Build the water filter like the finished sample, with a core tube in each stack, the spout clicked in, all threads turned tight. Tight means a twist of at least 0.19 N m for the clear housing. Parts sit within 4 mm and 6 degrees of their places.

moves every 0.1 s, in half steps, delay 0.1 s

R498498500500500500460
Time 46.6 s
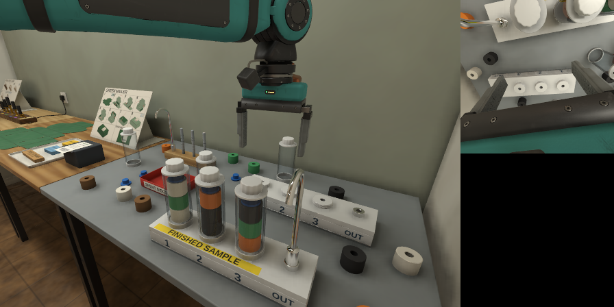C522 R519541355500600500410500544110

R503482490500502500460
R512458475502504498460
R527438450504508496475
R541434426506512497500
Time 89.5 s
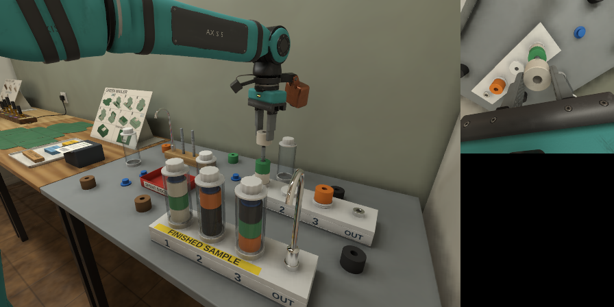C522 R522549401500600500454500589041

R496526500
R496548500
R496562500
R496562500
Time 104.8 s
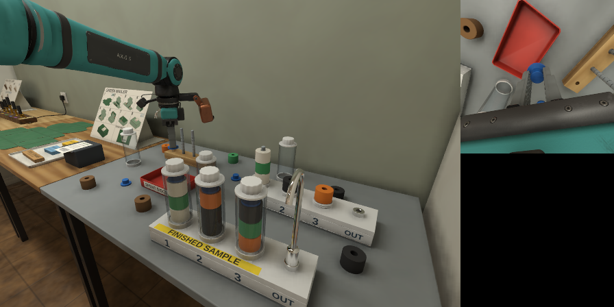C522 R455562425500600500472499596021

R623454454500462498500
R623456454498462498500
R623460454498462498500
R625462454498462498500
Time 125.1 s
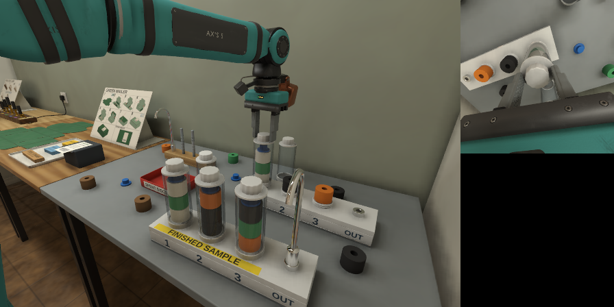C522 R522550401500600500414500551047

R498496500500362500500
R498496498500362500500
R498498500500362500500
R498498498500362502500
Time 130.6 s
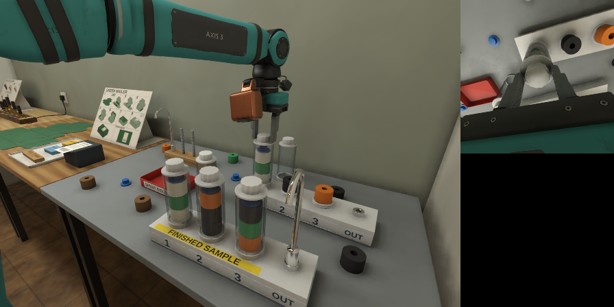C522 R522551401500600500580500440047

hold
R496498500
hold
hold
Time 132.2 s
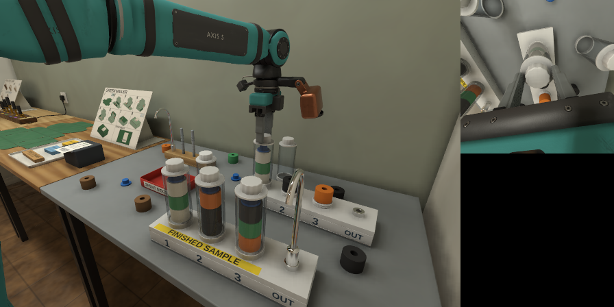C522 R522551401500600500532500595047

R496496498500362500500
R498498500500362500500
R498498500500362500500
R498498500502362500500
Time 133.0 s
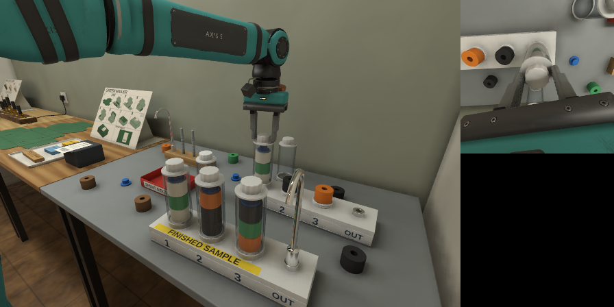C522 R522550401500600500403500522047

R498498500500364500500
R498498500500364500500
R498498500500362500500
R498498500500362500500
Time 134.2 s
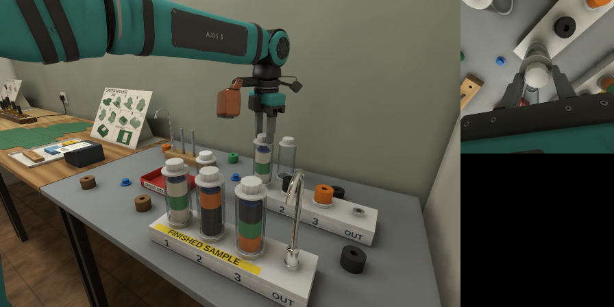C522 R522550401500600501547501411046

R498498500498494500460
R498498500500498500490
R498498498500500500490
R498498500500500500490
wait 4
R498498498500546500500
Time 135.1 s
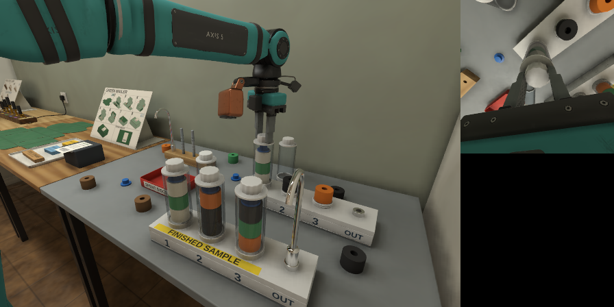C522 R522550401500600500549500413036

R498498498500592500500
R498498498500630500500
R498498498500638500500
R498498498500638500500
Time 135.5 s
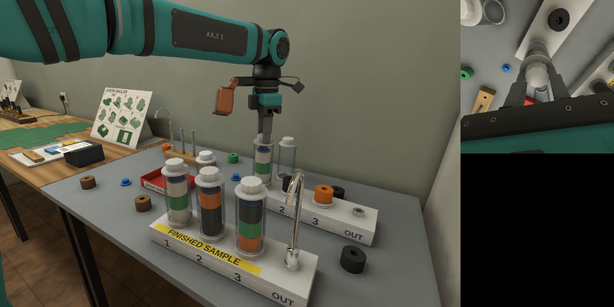C522 R522551401500600500499500400036

R498498498500638500500
R498498498500638500500
R498498498500640500500
R498498496500640500500
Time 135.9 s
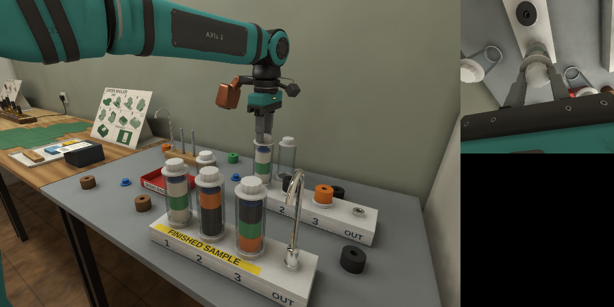C522 R522551401500600501425500434036

R496498496500640500500
R496498496500638500500
R496498496500638500500
R496498496500638502500
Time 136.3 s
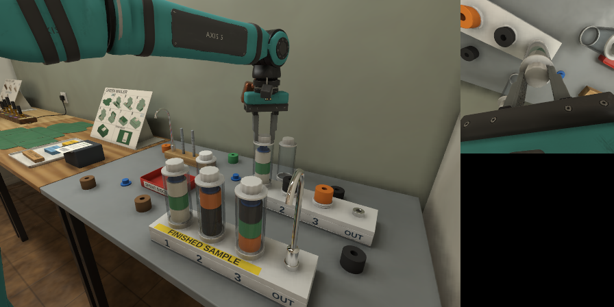C522 R522551401500600500401500511036

R496498496500638502500
R496498496500638502500
R494498495500638502500
R494498497500640502500
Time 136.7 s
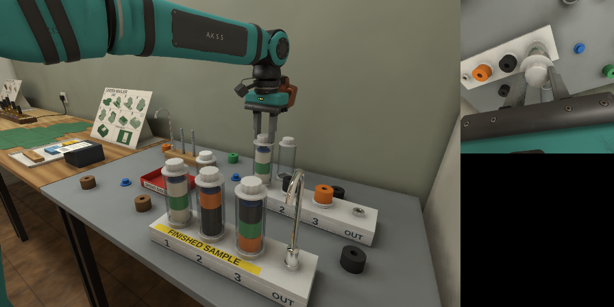C522 R523551401501600500441500581036

R494498497500640502500
R494498497500640502500
R494498497502638500500
R494498497502638500500
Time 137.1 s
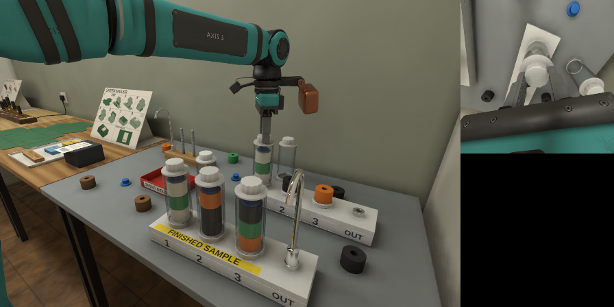C522 R523551401500600500521500598036

R494498497502638500500
R496498500502638500500
R496498500502638500500
R496498500502640500500
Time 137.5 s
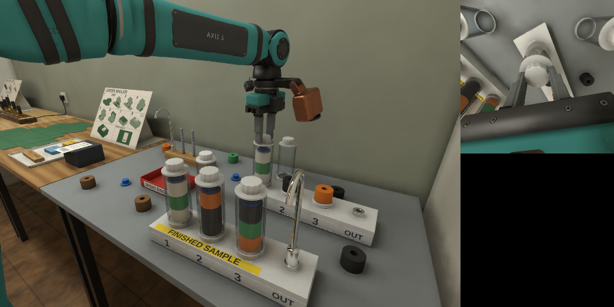C522 R522551401500600500586500551036

R496498500502640500500
R496498500500638500500
R496498500500630500500
R496498500500592500500
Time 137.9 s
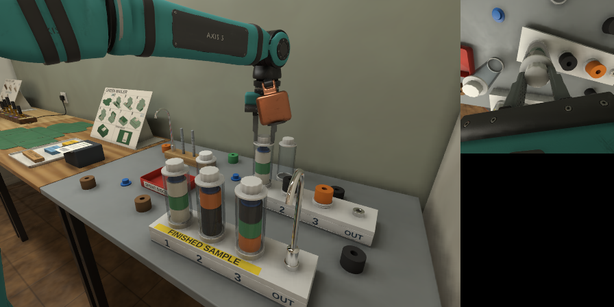C522 R522551401500600500595500470036

R496498500500550500511
R498498500500518500500
hold
hold
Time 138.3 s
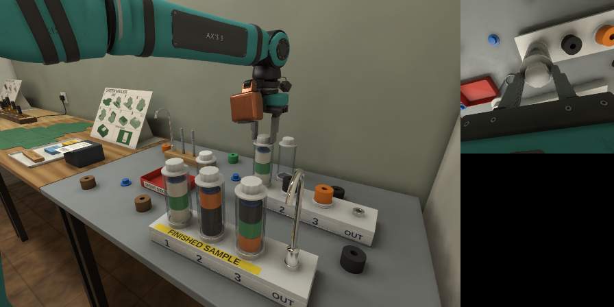C522 R522551401500600500580500441047

hold
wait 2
R496496500500502498500
hold
hold
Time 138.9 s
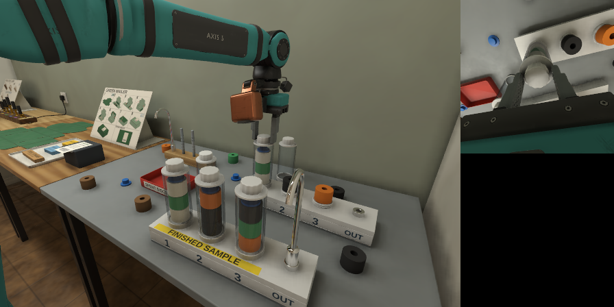C522 R522551401500600500580500440047

hold
R498498498
hold
hold
R498498498
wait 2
R498496498500456500500
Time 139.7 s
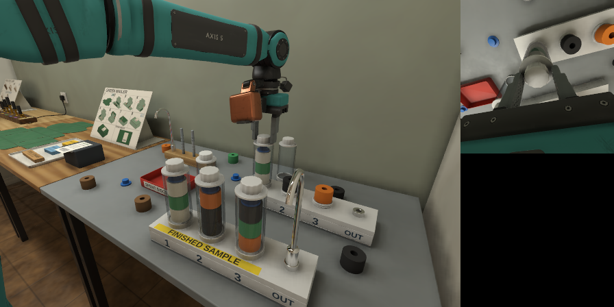C522 R522551400500600500580500440047

R498496498500412500500
R498496498500378500500
R496498500500372500500
R496498500500372500500
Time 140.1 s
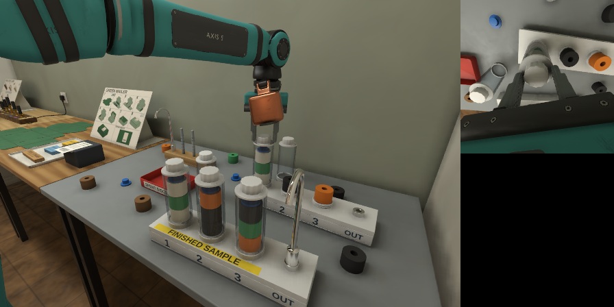C522 R522551400500600500600500495047

R496498500500372500500
R498498500500372498500
R498496500500372498500
R498496500500372498500
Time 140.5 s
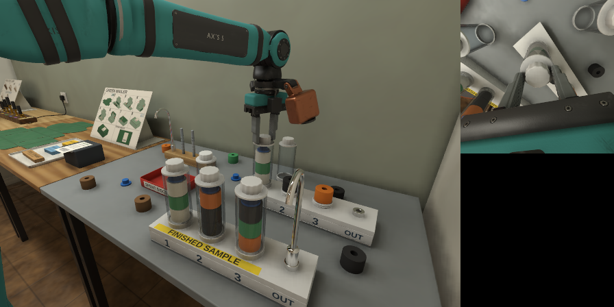C522 R522551400500600500575500567047

R496496498500372498500
R498498498500370500500
R496498498500378500500
R498498500500412500500
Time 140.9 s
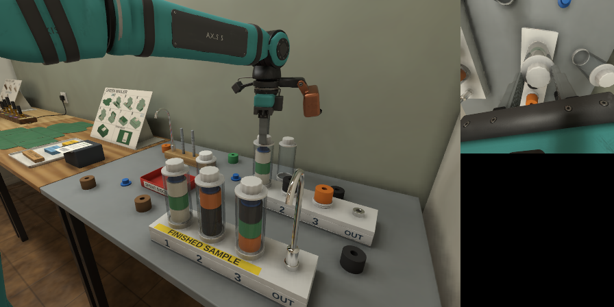C522 R522551400500600500507500600047

R498498500500454500460
R498496500502484500460
R498496498502494500460
R496496496502498500490
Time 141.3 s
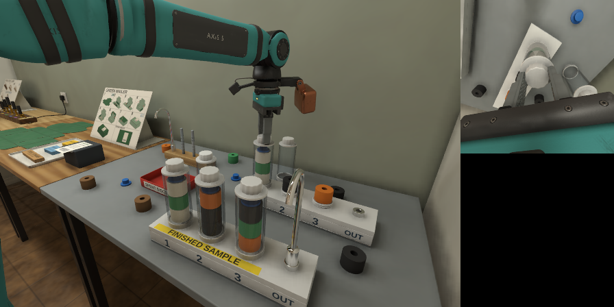C522 R522551401500600500485500599036

R496496496500500498490
R496496498500502498490
hold
hold
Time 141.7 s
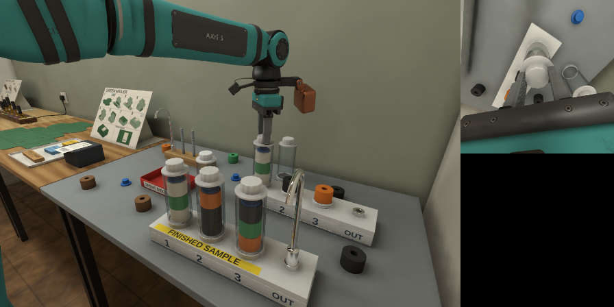C522 R522551401500600500485500599036

hold
R498496496
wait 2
R498498496502542500500
R498498496502582500500
R498498496502616500500
R498498496502624500500
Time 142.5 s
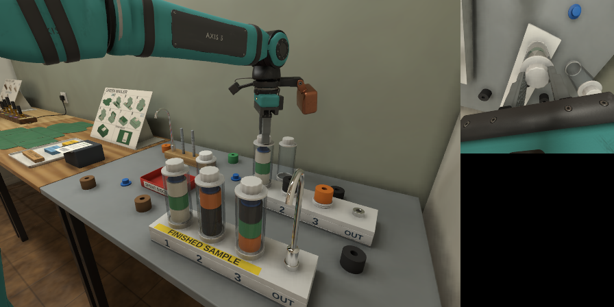C522 R522551401500600500513500599036

R498498498500626500500
R498498498500624500500
R498498498500624500500
R496498496500624500500
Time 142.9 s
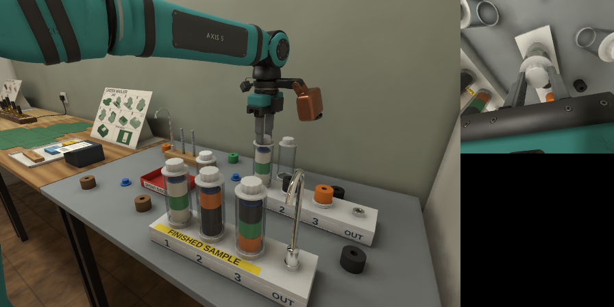C522 R522551401500600500576500565036

R498498496500626500500
R496498496500620500500
R496498496500586500490
R496498498498548500490
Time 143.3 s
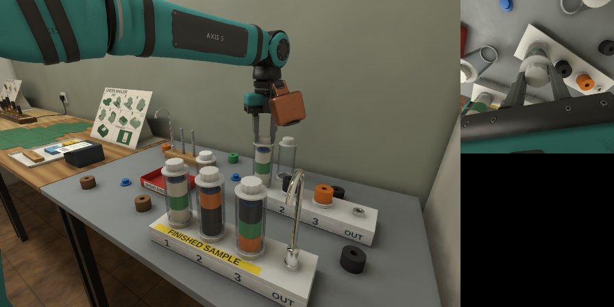C522 R522551401500600501600500500038

R498498498498518500490
hold
hold
hold
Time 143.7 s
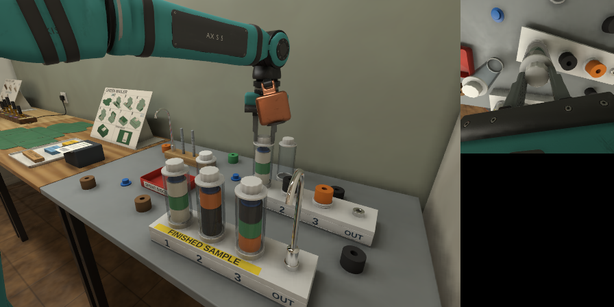C522 R522551400500600500599500489036

hold
R498498500500504500516
hold
hold
hold
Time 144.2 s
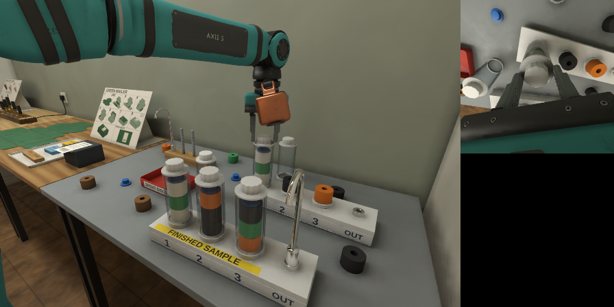C522 R522551400500600500599500488052

R496480498
R496450498
R487430509
R471428527
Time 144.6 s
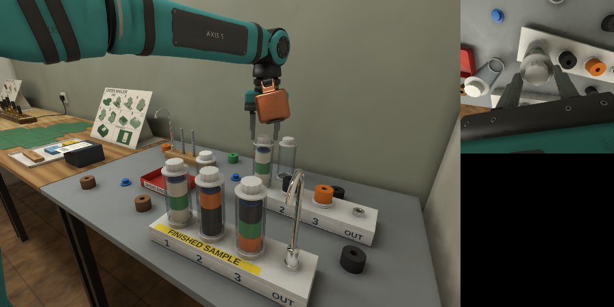C522 R522547400500600500599500487052

R447448553500500500476
R426470575
R411488590
R404500597
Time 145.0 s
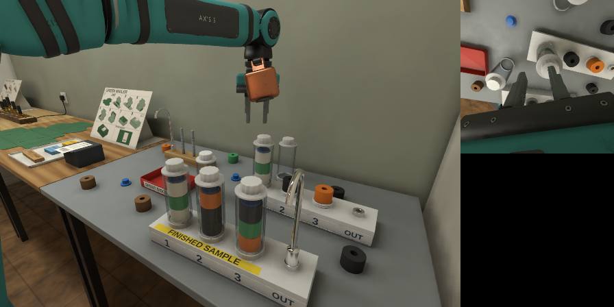C522 R513539410500600499599500487028

R404506599
R404510599
R404516599
R404520597
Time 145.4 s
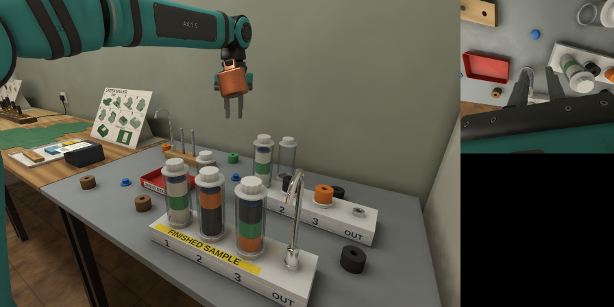C522 R497540427500600499599500487028

R404524597
R406526595
R406528595
R408532596
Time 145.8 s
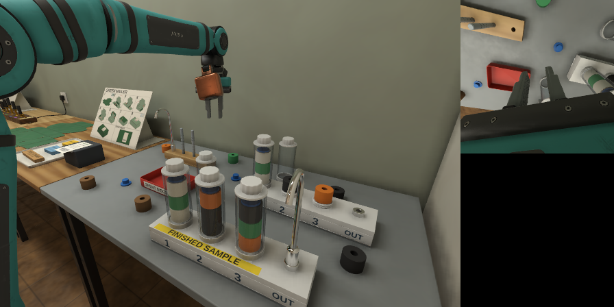C522 R481545444500600499599499487028

R409536594
R411542592
R424550577
R446554555
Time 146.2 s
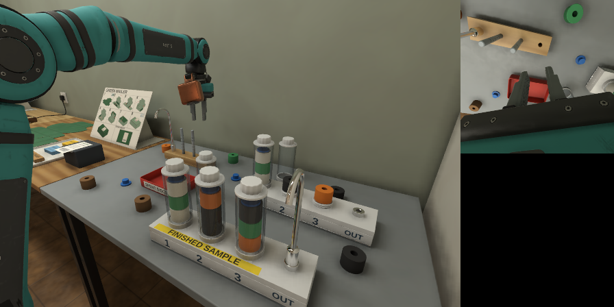C522 R465552461500600499599499487028

R469544529
R487524511
R496508502
hold
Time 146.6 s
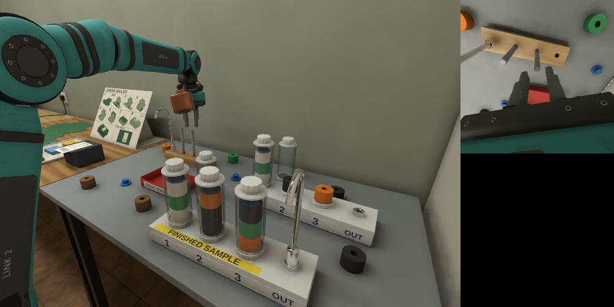C522 R460559467500600499599500487028

hold
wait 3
R502496498
hold
hold
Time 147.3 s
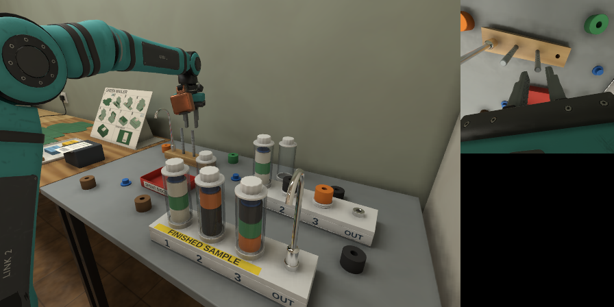C522 R460559467500600500599500487028

hold
R500522498
R500548498
R500562498
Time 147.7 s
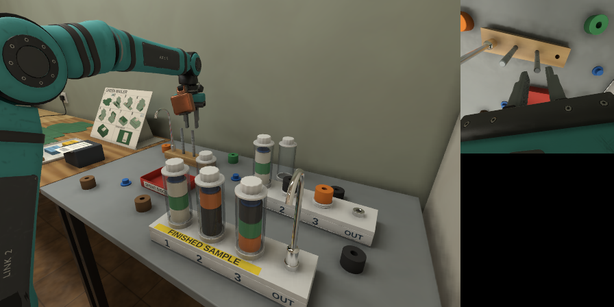C522 R460562467500600500599500487028

R500556500
R500534498
R498518498502500500472
R500506498
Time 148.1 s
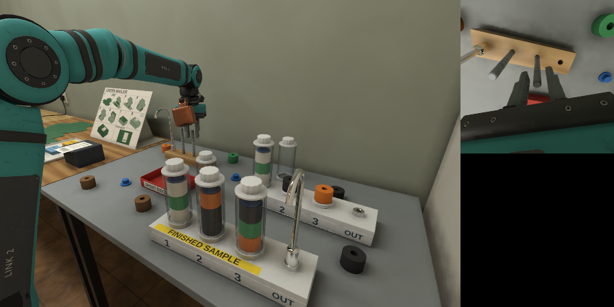C522 R460570467500600500599500487025

hold
R500500498
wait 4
R500498498
R500484498500498500500
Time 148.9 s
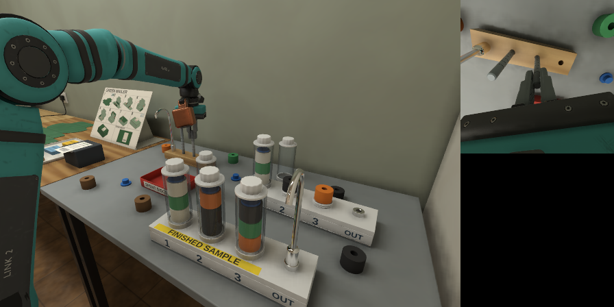C522 R460570467500600500599500487011

R500466498500496500500
R500438498
R503416494
R516398481500502500500
